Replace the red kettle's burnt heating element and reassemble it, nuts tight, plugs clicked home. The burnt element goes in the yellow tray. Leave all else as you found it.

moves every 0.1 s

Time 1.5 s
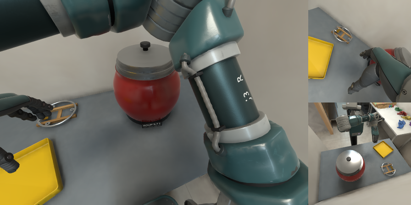C547 R433559274500600500466500594096t515488623i521606624m504606625r487607622l472604602e510502298 E481546

R500500499
E510506
E531521
E554536
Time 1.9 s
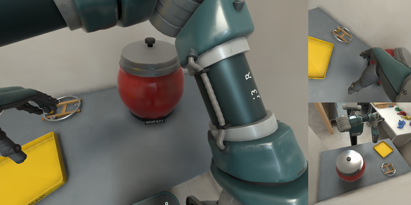C549 R436558278500600500472500596096t515488623i521606624m504606625r487607622l472604602e514501298 E484548

E564543
E551534
hold
hold
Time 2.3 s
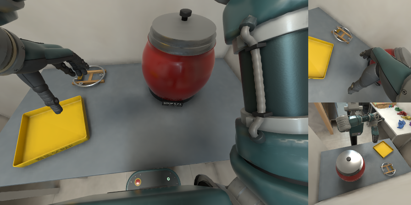C557 R448555292500600500492500600096t515488623i521606624m504606625r487607622l472604602e529498296 E496556

hold
hold
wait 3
R500498499
R500495499e500496500
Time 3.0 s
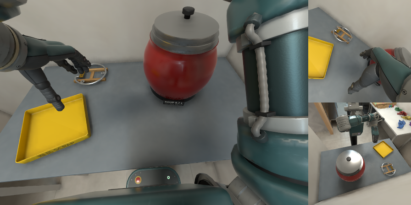C557 R449554293500600500493500600096t515488623i521606624m504606625r487607622l472604602e529498296 E496556

R500491499e500491500
R500487499e500486501
R500483498e500483501
R499479499e500480501
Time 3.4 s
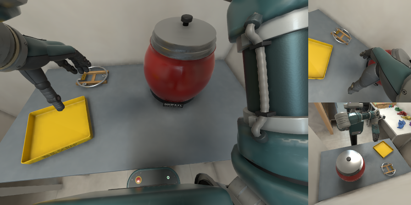C557 R449554293500600500493500600096t515488623i521606624m504606625r487607622l472604602e529499296 E496556

R499476499e500478500
R499473499e501476499
R500473498e501477499
R500475499e501478500
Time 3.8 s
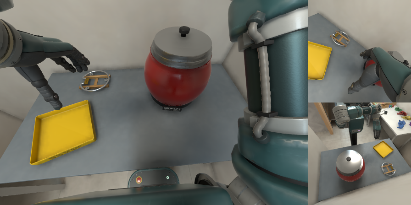C557 R449553293500600500493500600096t515488623i521606624m504606625r487607622l472604602e529499295 E496556

R500478499e500479501
R500479499e500478501
R500478499e500478501
R500477499e500477500
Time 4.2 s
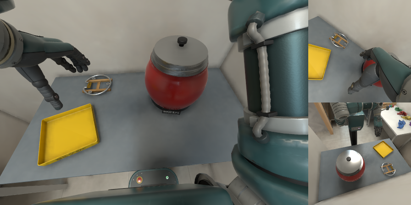C557 R449553293500600500493500600096t515488623i521606624m504606625r487607622l472604602e529498295 E496556

R500477499e500477500
R500476499e500477500
R499477499e500478500
R499479499e500479500
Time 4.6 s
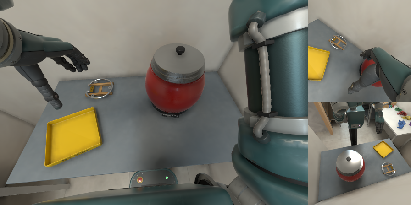C557 R449553293500600500493500600096t515488623i521606624m504606625r487607622l472604602e529499295 E496556

R500480498e500480501
R500478498e500479501
R500477499e500478501
R500477499e500477500
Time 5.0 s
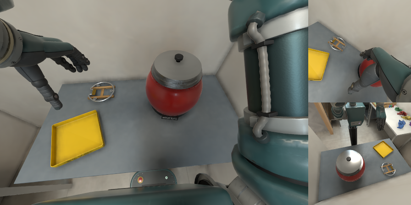C557 R449553293500600500493500600096t515488623i521606624m504606625r487607622l472604602e529499295 E496556

R500478499e500478500
R499477499e500478500
R499478499e500479501
R500478498e500478501
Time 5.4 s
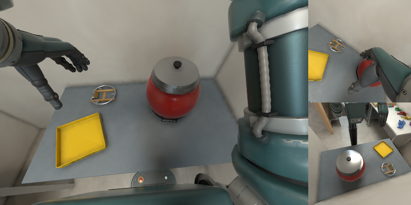C557 R449553293500600500493500600096t515488623i521606624m504606625r487607622l472604602e529499295 E496556

R500478498e500478501
R500476499e500477500
R499477499e500478500
R500478499e500478500
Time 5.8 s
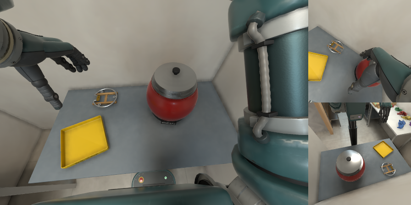C557 R449553293500600500493500600096t515488623i521606624m504606625r487607622l472604602e529499295 E496556

R500478498e500478501
R500477499e500477501
R499476499e500477500
R499477499e500478500
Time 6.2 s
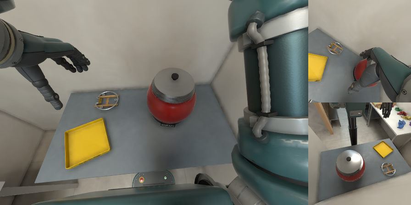C557 R449553293500600500493500600096t515488623i521606624m504606625r487607622l472604602e529499295 E496556

R500478498e500479500
R500480498e500480501
R500484498e500481502
R500488499e499484502
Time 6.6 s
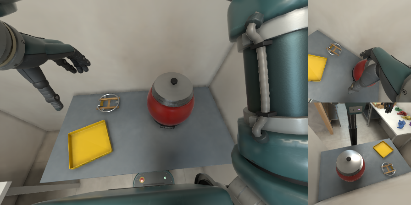C557 R449554293500600500493500600096t515488623i521606624m504606625r487607622l472604602e529499295 E496556

R499492499e500490501
hold
hold
hold
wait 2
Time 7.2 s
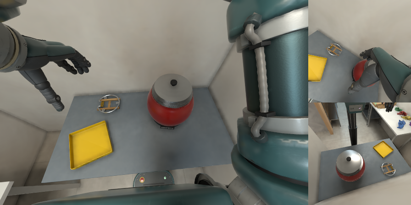C557 R449555293500600500493500600096t515488623i521606624m504606625r487607622l472604602e529498296 E496556

B498504491
B494510475
B489519455
B486525442
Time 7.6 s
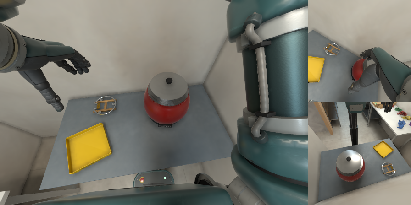C557 R448554292500600499493501600096t515488623i521606624m504606625r487607622l472604602e527498296 E496556

B484528434
B484528434
B486525441
B490519455
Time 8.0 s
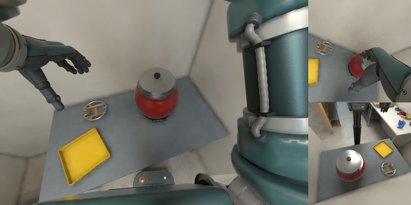C557 R449554293500600500493500600096t515488623i521606624m504606625r487607622l472604602e529498297 E496556

R501500501 B494511474
hold
hold
hold
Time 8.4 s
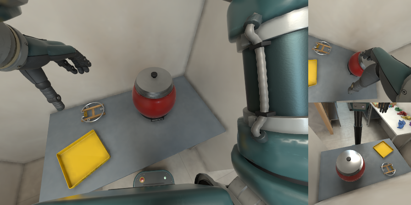C557 R449555293500600500493500600096t515488623i521606624m504606625r487607622l472604602e529498296 E496556

hold
hold
hold
hold
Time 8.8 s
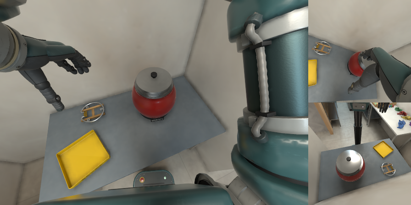C557 R449554293500600500493500600096t515488623i521606624m504606625r487607622l472604602e529498296 E496556

hold
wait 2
R499499500500499500500
R497497502499497501500e503507507
R496496505498494502500e506513512
